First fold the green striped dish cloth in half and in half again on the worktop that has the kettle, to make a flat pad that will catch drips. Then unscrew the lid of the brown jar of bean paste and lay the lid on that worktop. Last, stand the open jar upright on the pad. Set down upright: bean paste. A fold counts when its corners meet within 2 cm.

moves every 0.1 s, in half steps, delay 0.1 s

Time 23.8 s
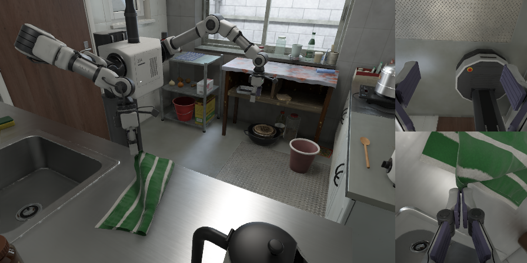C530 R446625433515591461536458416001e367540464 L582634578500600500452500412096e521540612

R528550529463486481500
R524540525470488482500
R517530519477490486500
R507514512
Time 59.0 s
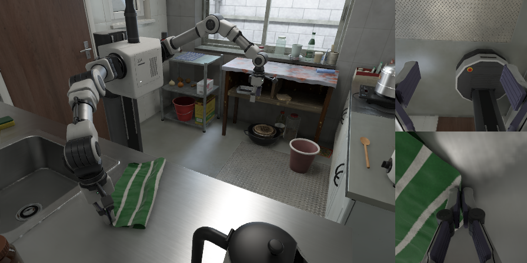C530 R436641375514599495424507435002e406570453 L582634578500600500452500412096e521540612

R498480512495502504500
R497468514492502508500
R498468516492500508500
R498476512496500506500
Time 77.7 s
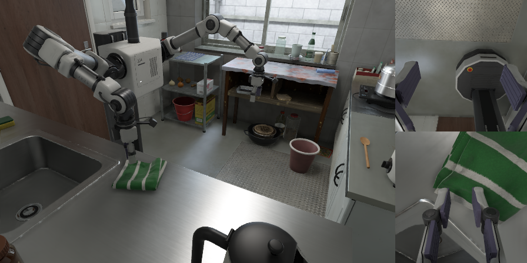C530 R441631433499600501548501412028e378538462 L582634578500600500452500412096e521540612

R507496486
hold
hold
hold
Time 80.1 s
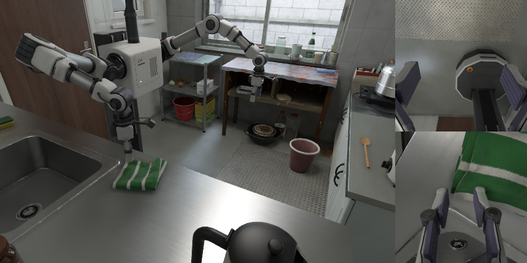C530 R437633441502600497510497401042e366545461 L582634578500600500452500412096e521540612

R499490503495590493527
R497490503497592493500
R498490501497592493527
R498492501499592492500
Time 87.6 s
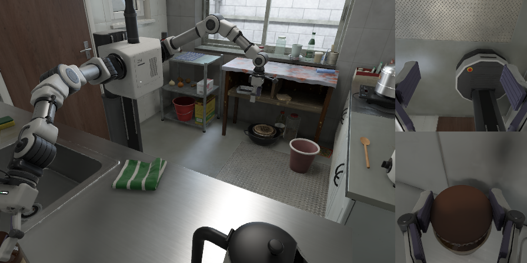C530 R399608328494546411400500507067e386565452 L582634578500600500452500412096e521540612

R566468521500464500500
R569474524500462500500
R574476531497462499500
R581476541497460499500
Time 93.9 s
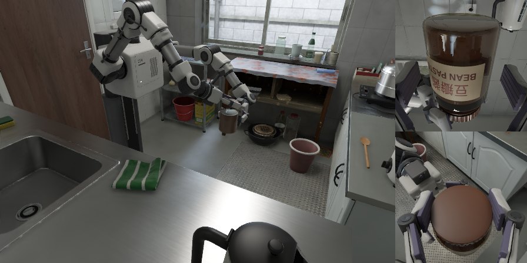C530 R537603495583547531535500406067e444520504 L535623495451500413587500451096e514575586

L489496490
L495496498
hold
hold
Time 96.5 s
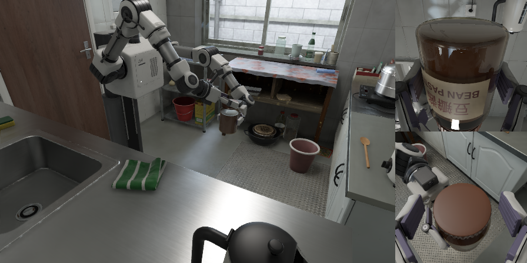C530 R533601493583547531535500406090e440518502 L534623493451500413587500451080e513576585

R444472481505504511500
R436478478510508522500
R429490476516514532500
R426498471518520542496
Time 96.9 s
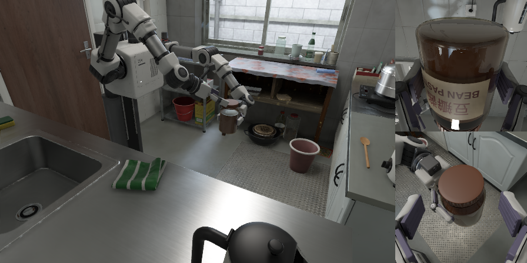C530 R521597488578555530529511405090e426512497 L534623492451500413587500451080e513576585

R426506469519524548500
R425508467520528550494
R425512467520532550500
R427514468518536547493
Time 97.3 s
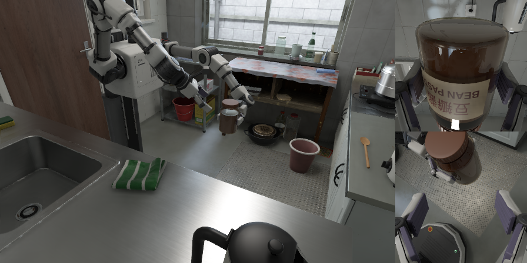C530 R505599481561574527504531405082e415510493 L534623493451500413587500451080e513576585

R429516468517540545500
R429518468517544543492
R431520467513548540500
R434522468512550538493
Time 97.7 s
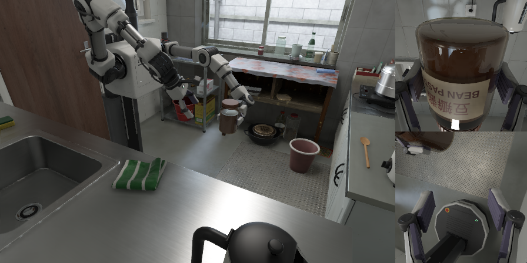C530 R491603474545587521466538414067e407510489 L534623492451500413587500451080e513576585

R432522469510552537500
R431522467507554536493
R428524466506556534500
R428528466505556531494
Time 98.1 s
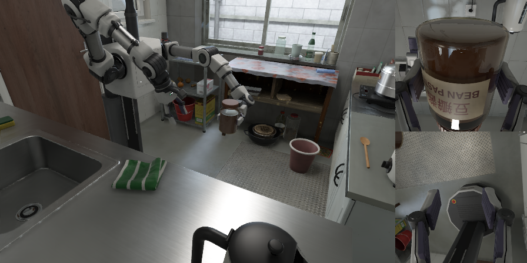C530 R477608466530595513429531437053e400512484 L534623493451500413587500451080e513576585

R424532465504558529500
R421536464503560527493
R421538464502562525500
R421538464500564524493
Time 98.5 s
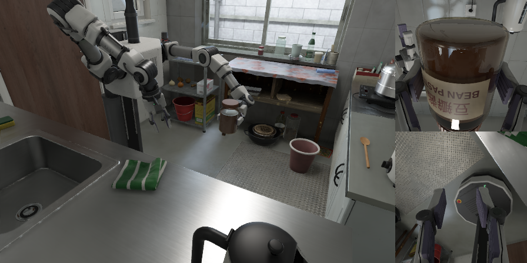C530 R462616458516598507405518473039e390519476 L534623492451500413587500451080e513576585

R421538464497564523500
R421538464496562521495
R424540465495556518500
R429540468496550515500
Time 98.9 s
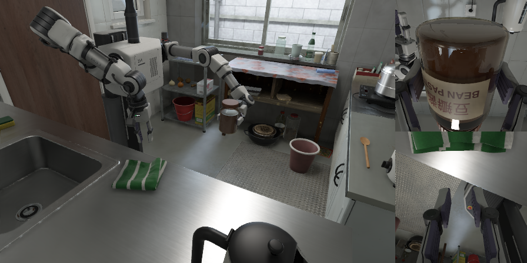C530 R447624450505600502401505516026e377530468 L534623493451500413587500451080e514577585

R438540473496540511500
R448540477497532508500
R462538482498522505500
R473534488499514503500
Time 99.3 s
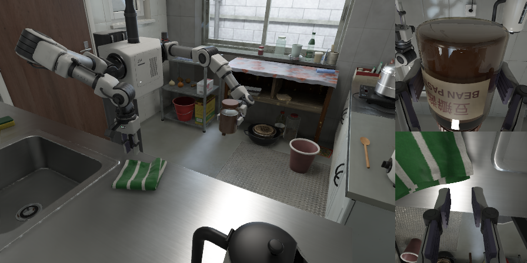C530 R436633445501600500407501538026e366544462 L533623492451500413587500451080e514577585

R483526496
R490518502
R495512504
R497506503
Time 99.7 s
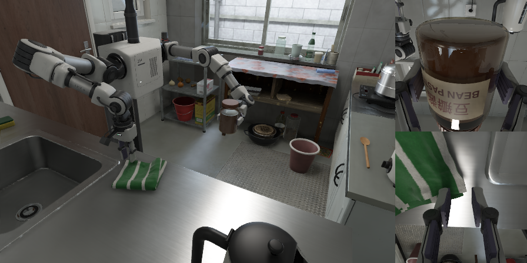C530 R435638444500600500409500541026e365549460 L534623492451500413587500451080e514577585

hold
hold
hold
R497492503
R497484503500502500500
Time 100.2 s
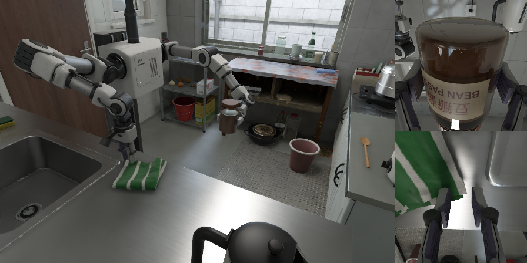C530 R435638444500600500409500540026e365549460 L534623492451500413587500451080e514577585

R501480502499508498500
R504482498499516498507
R507490495497524497500
R509498492496530495500
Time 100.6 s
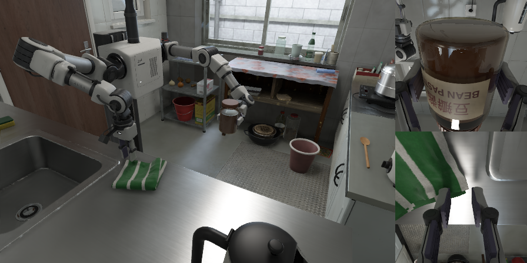C530 R436635443501600499413502550026e366547461 L534623493451500413587500451080e514577585

R508506494496524495500
R505514496498514496500
R502518499499506498500
R499518503
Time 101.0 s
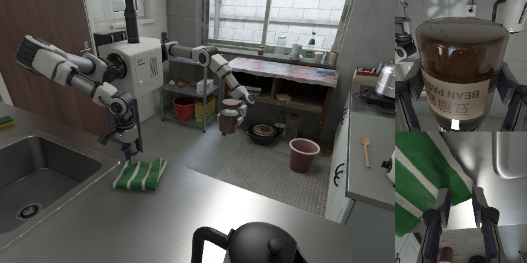C530 R438638441503600497420504560034e368546460 L534623492451500413587500451080e514577585

R497516503
R497510503
R497504503
hold
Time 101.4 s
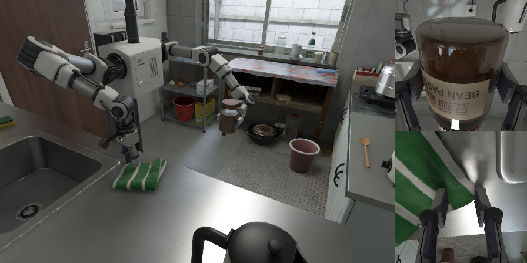C530 R438641441503600497420504560033e369547460 L534623493451500413587500451080e514577585

hold
R500500500500500500490
R504500498500500500490
R506502498500500500490
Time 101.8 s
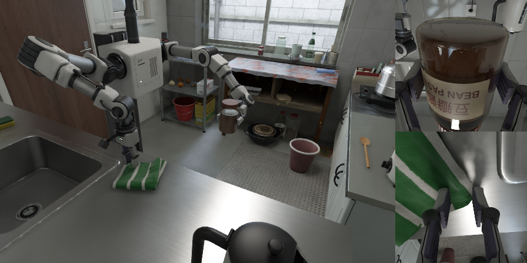C530 R438641440503600497420504560024e370546460 L534623493451500413587500451080e514577585

R506502498500500500490
R506502498500500500490
R506502498500500500493
R506502498500500500493
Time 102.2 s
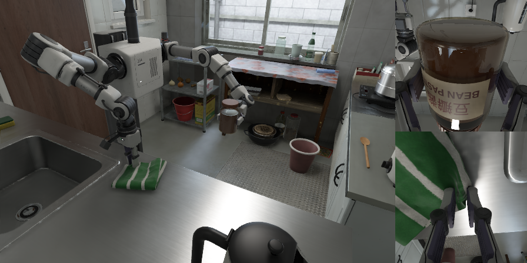C530 R440641439503600497420504560007e374544460 L534623493451500413587500451080e514577585

R504500498
R502498499
R499496503
hold
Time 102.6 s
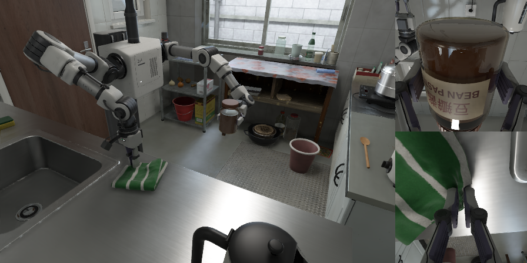C530 R441641439503600497420504561006e375543460 L534623492451500413587500451080e514577585

hold
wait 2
R499498503
R497498503500500500519
R495498504
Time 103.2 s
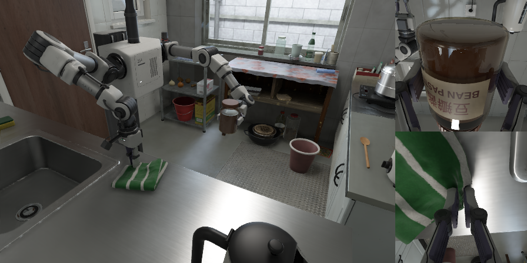C530 R441640439503600497420504560006e375543460 L534623493451500413587500451080e514577585

R491498508499500498535
R484496513
R478494519
R479490518
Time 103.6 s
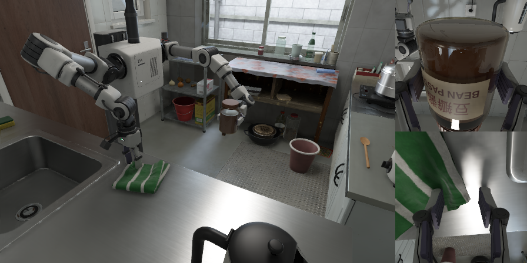C530 R439640440504600497420505560044e369547460 L534623492451500413587500451080e514577585

R486486513
R491476508
R492464508
R494460507
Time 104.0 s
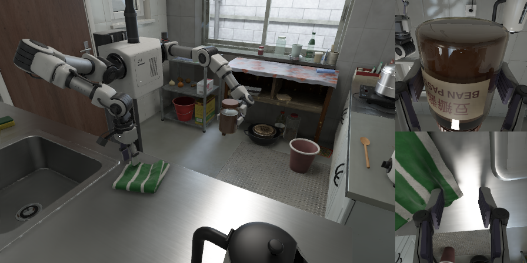C530 R437637442504600497420505560044e364549460 L534623492451500413587500451080e514577585

R495466504
R497478503
hold
hold
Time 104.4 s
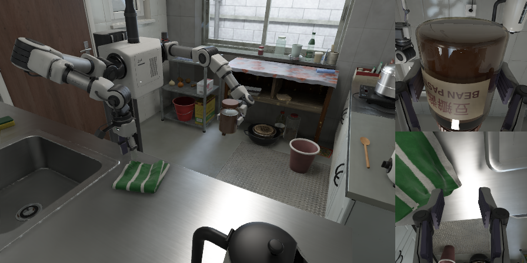C530 R436631442504600497420505560044e363547461 L534623493451500413587500451080e514577585

hold
hold
R499502503497500499500
R500508500496500495492
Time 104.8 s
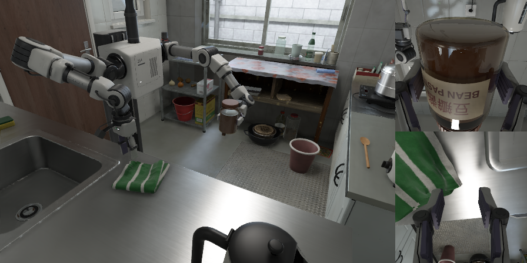C530 R436632442504600496420505560044e363547461 L534623492451500413587500451080e514577585

R502516499494500492500
R501520497493500490500
R500522500491500489500
R499520503491500489500
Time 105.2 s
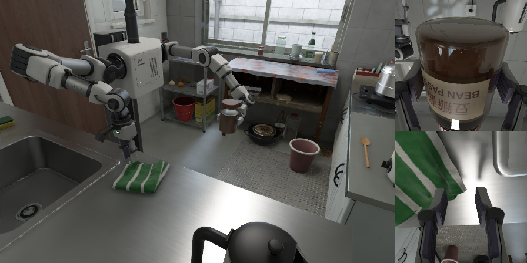C530 R437636441510599492421513560036e358555460 L534623492451500413587500451080e514577585

R498514505492500492500
R495508504495500493492
R499502503
R502498499499500498490
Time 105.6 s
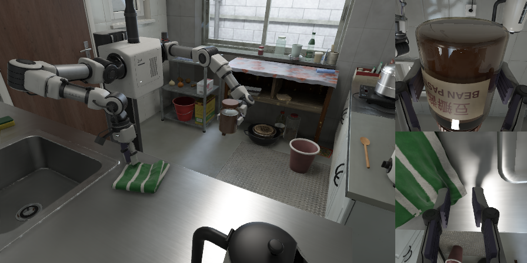C530 R438639441515598488422519559028e354565459 L534623493451500413587500451080e514577585

R504494498
R506494498500500500491
R505494496
R505494496500500500492
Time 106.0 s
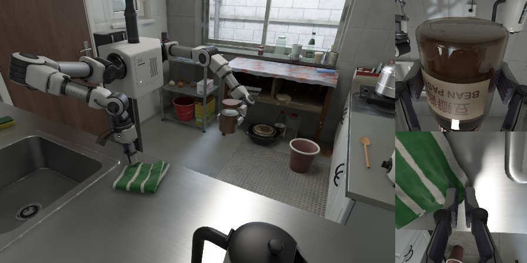C530 R439638440515598488422519559008e358557459 L534623493451500413587500451080e514577585

R504494498
R502494499
hold
hold
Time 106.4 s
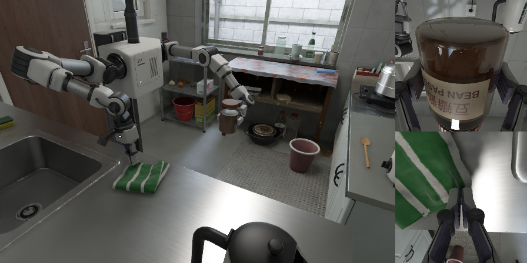C530 R441638439515598488422519559001e361553459 L534623492451500413587500451080e514577585

R497496503
hold
hold
R494498507499500498523
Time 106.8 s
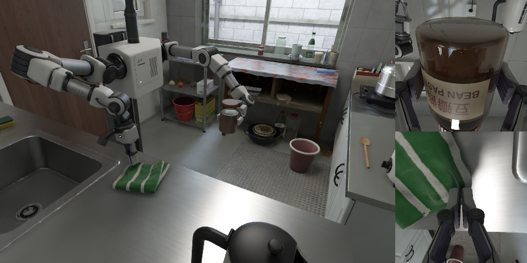C530 R441638439515598488422519559001e361553459 L534623492451500413587500451080e514577585

R491498508499500498530
R485498511500500500500
R482496514
R488490512502500504500
